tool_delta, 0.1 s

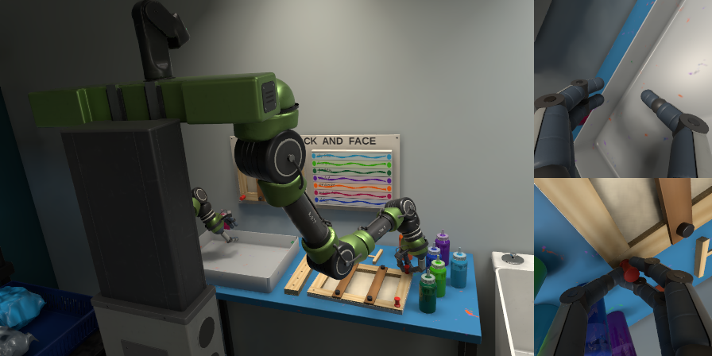R 416 768 1234, -1 95 32, -60 -26 75, 0, tips 0 -4 142, 12 16 147, -12 0 143. L -207 718 1555, 52 64 56, 14 59 -80, 46, tips 0 32 145, 12 -31 147, -12 -31 147. Base. Camera 805, -3 30 95, 100 10 0

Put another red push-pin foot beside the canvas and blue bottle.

R499500499500500500500t500501499i500498499m500500500 L500500500500500500501t500500500i500500499m500500499 B500500500
